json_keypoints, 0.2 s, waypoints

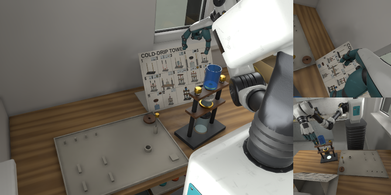R 576 -422 377, 0 0 -100, 88 48 0, 74, tips 15 2 124, 24 92 125, 7 92 125, -10 40 66, -21 40 59. Base. Camera -101 271 825, 66 -45 -60, -54 -84 4
{"arm": {"points": [576.0, -422.3, 497.4, 534.5, -444.8, 377.4, 617.6, -399.8, 377.4], "thumb": [15.0, 2.2, 124.2], "index": [24.2, 91.8, 125.4], "middle": [6.6, 91.6, 125.4], "ring": [-10.2, 40.5, 66.4], "little": [-21.3, 39.5, 59.1]}, "base": [0.0, 0.0, 0.000]}

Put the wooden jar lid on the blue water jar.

{"arm": {"points": [581.0, -412.2, 480.3, 539.5, -431.1, 360.4, 622.3, -393.1, 360.3], "thumb": [15.0, 6.2, 124.7], "index": [23.6, 90.8, 125.5], "middle": [6.6, 90.6, 125.4], "ring": [-10.3, 40.5, 65.9], "little": [-21.7, 39.5, 58.4]}}
